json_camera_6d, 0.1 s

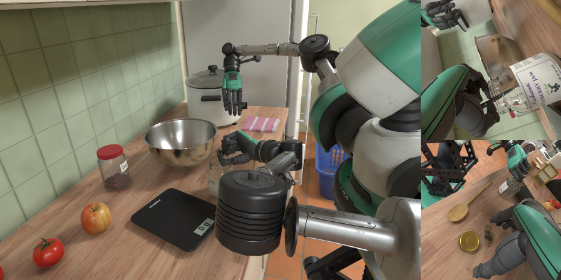R 105 -127 1106, 7 89 44, -5 45 -89, 87, tips 15 -5 124, 21 96 127, 4 98 126, -13 98 122, -28 98 106. L 18 51 816, -95 28 16, 0 49 -87, 0, tips 18 -35 106, 19 -53 108, 6 -44 67, -10 -41 60, -22 -41 55. Camera 525, -6 -90 -44
{"right": {"position": [0.105, -0.127, 1.106], "rotation": [0.997, -0.040, -0.071, -0.046, 0.447, -0.893], "gripper": 0.087, "thumb": [0.015, -0.005, 0.124], "index": [0.021, 0.096, 0.127], "middle": [0.004, 0.098, 0.126], "ring": [-0.013, 0.098, 0.122], "little": [-0.028, 0.098, 0.106]}, "left": {"position": [0.018, 0.051, 0.816], "rotation": [0.323, 0.824, 0.466, -0.002, 0.493, -0.870], "gripper": 0.000, "thumb": [0.018, -0.035, 0.106], "index": [0.019, -0.053, 0.108], "middle": [0.006, -0.044, 0.067], "ring": [-0.010, -0.041, 0.060], "little": [-0.022, -0.041, 0.055]}}

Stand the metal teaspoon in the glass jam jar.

{"right": {"position": [0.105, -0.127, 1.106], "rotation": [0.997, -0.040, -0.071, -0.045, 0.447, -0.893], "gripper": 0.087, "thumb": [0.015, -0.005, 0.124], "index": [0.021, 0.100, 0.125], "middle": [0.004, 0.098, 0.126], "ring": [-0.013, 0.098, 0.122], "little": [-0.028, 0.099, 0.106]}, "left": {"position": [0.019, 0.051, 0.816], "rotation": [0.323, 0.824, 0.466, -0.002, 0.493, -0.870], "gripper": 0.000, "thumb": [0.017, -0.035, 0.106], "index": [0.019, -0.054, 0.108], "middle": [0.006, -0.044, 0.067], "ring": [-0.010, -0.041, 0.060], "little": [-0.021, -0.040, 0.056]}}
